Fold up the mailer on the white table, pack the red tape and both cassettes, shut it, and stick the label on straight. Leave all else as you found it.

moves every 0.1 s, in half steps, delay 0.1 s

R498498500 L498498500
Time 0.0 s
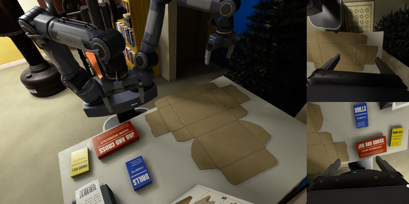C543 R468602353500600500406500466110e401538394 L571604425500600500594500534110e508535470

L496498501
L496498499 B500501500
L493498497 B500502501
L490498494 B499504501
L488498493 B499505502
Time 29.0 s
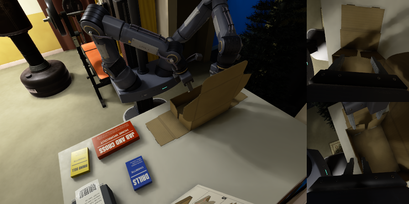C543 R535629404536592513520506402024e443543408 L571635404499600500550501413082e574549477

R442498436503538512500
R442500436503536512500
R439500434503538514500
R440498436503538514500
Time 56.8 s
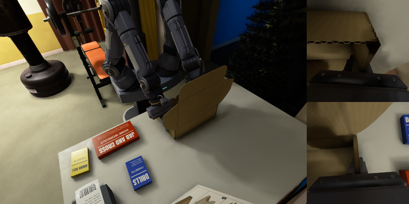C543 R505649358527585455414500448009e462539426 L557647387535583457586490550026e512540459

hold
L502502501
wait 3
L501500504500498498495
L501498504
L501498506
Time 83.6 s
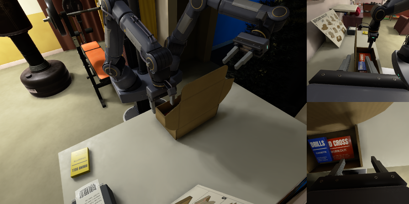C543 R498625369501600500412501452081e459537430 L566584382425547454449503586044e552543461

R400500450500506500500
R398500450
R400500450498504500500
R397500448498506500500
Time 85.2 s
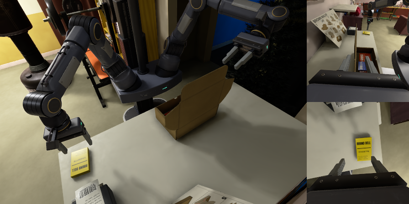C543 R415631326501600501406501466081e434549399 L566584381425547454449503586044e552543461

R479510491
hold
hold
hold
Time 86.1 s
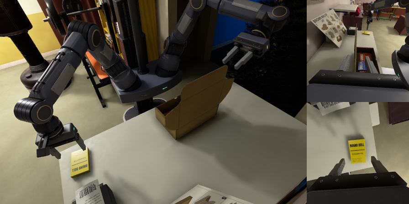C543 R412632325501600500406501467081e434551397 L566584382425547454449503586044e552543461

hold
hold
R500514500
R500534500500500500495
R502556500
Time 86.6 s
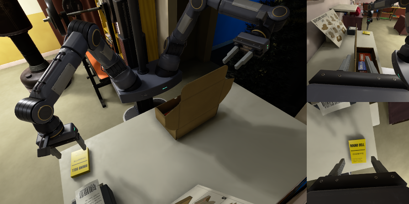C543 R413633325501600500406501467081e434551397 L566584382425547454449503586044e553543461

R504566501
R502562501
R500552502
R500538502498500500495
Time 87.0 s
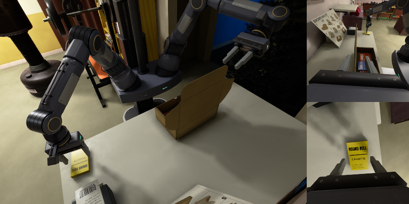C543 R413645325501600501406501467076e435554393 L566584382425547454449503586044e553543461

R500528502
R499514502500500500495
hold
R500500502500500500495
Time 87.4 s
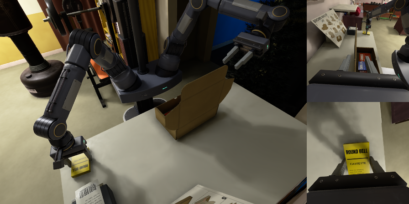C543 R413651325500600500406500467069e435556391 L566584382425547454449503586044e553543461

R500500502
R500500502500500500495
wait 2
R500484502
R503462503
R512430505500498500500
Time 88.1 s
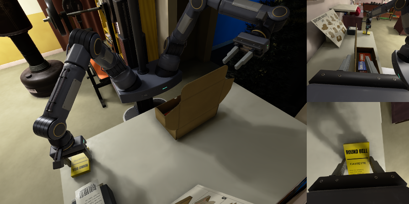C543 R413650325500600500406500466068e435556391 L566584381425547454449503586044e553543461

R521408511
R540400519500496500500e513462546
R554408526500496500500e518462549
R574438536500496500500e522466548
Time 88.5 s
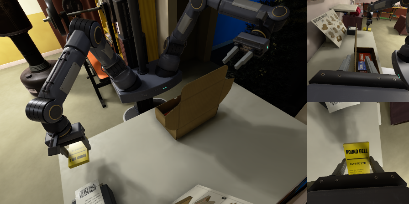C543 R419632327500600500407500464068e435549399 L566584382425547454449503586044e553543461

R590464542500496500500e524466548
R600488548500496500500e527474543
R602496548500496500500
R602500548502496500500
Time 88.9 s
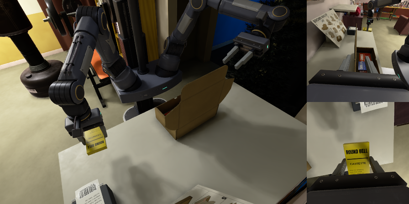C543 R438626336500600500407500462068e440542409 L566584382425547454449503586044e553543461

R602500548502494500500
R600502550500494500500
R600500550500494498500
R600500548500494498500
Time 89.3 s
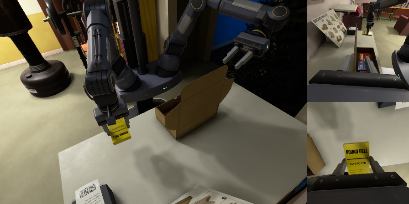C543 R461626346500600500409500458068e446538418 L566584382425547454449503586044e553544461

R600500548500492500500e539496524
R598500551500492500500e542498523
R598498551e540500523
R596500549501494498500e540504519
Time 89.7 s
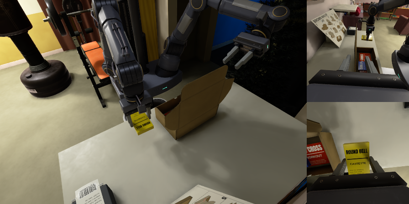C543 R479627355500600500411500454068e452538422 L566584382425547454449503586044e553543461

R598500549500492500500
R601500552500492500500
R599500553500494500500
R596500549501494498500
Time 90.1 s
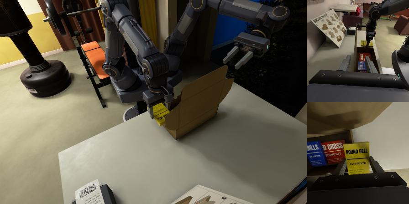C543 R500627365500600500413500450068e460539427 L566584382425547454449503586044e553544461

R591500546500494498500
R573500538
R550498527500496500500
R524498513
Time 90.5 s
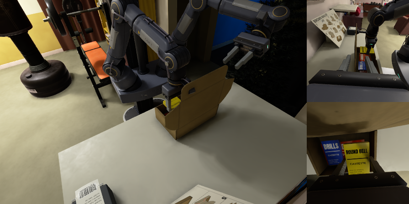C543 R517627373500600500415500447068e469541430 L566584382425547454449503586044e553544461

hold
hold
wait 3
R496500499 L496498501
hold
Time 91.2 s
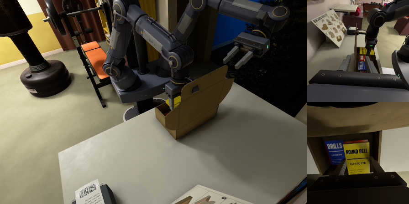C543 R519627374500600500416500446068e470542430 L566584382425547454449503586044e553544461

hold
hold
R500518498
R501540496
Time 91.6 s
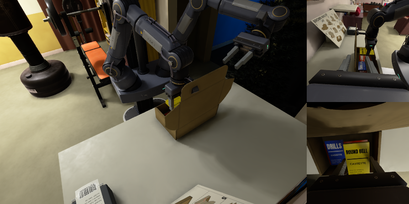C543 R519627374500600500416500446068e470542430 L566584382425547454449503586044e552543461

R503562493500500498500 L498500500
R503568493e529522485
R501560496
R500540500500502500513
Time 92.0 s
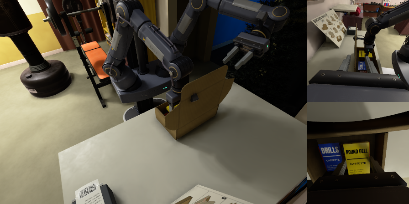C543 R519638373501600500416501446068e474545427 L566584382425547454449503586044e552544461

R498518500
R496504501500500500500
hold
hold
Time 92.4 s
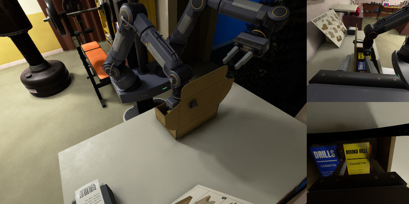C543 R519644372500600500415501447072e477547426 L566584382425547454449503586044e552544461

hold
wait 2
R499480502
R499458502
R492428510
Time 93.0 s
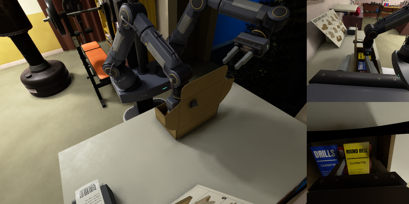C543 R519641372500600500415501447081e475545427 L566584382425547454449503586044e552544461

R483412514502502500500
R471418509507512496500
R458440496515522494500
R453462482521528493500
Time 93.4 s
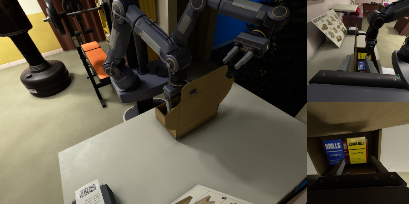C543 R516626374502600503413504451081e466540429 L566584382425547454449503586044e552544461

R451476477523530493500
R451484475523532493500
R453484474523532493500
R453484474523530493500e484508467
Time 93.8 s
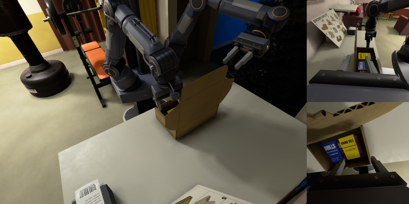C543 R507622370509598516406513470081e462540424 L566584382425547454449503586044e552544461

R453484474522530491495e484508467
R454484472522532491500
R452484472523532493500
R454484472523530493495
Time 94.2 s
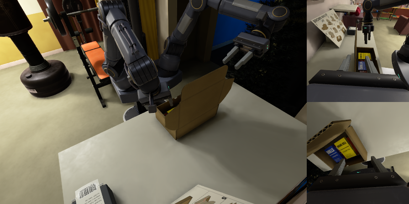C543 R498618364520594529403522494076e457541417 L566584382425547454449503586044e552543461

R454482472523532493500
R454482472523532493495
R457484473523530493500
R460484470522532491500
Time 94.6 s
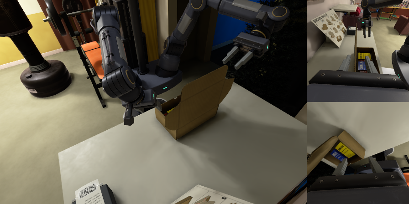C543 R487615357534586539406526523066e451545408 L566584382425547454449503586044e552543461

R468484469520530491500
R478484466521530493500
R488486466523530493500
R499488461523532493500
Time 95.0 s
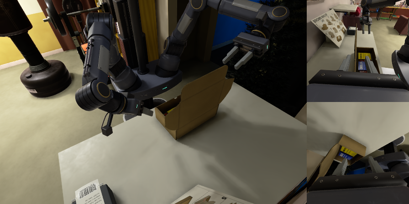C543 R482612351546578542414527544066e449547403 L566584382425547454449503586044e552543461

R507490459522532491500
R519492459522532491500
R527492457522532491500
R534492453523532493500
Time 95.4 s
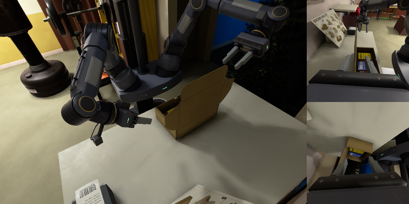C543 R483610343560568542428522566066e447554395 L566584382425547454449503586044e552543461

R540492451523532493500
R542492451522532491500
R540492451522532491500e508538471
R538492452522532491500 L499498502
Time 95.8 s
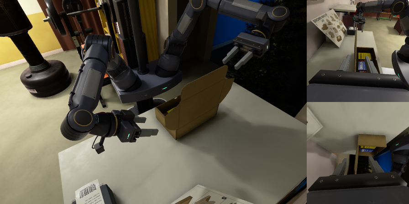C543 R491609333572558538446513583066e447561388 L566584381425547454449503586044e552543461

R538494452520530491500
R530494462517524492500
R520494473511518495500
R511496487506510499500
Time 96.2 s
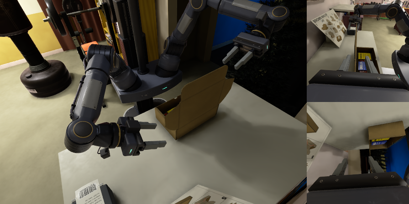C543 R498608323582549530464503593066e448568383 L566584381425547454449503586044e552543461

hold
hold
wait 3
R501498504
hold
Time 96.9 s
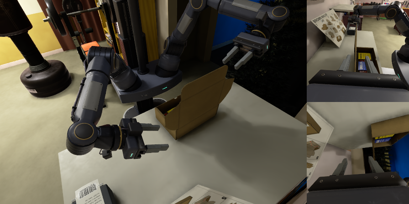C543 R500607321584547528469500595066e448569383 L566584382425547454449503586044e552543461

hold
hold
L490508492500498502500
L476520479502496501500
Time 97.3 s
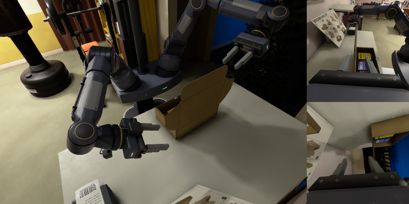C543 R500607321584547528469500595066e448569383 L565585381425547453448503586044e552543461

L452534462502496501500
L436542454502498501460
L432542456500500502460
R501498504 L445534466500500500460
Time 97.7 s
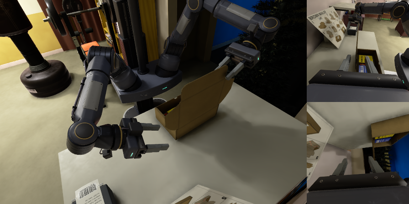C543 R500607321584547528469500595066e448569383 L556591373425547453447501585044e549544458

R511498512 L464520480
R525498521 L484508492500500500471
R542498531
R550498539 L500500502
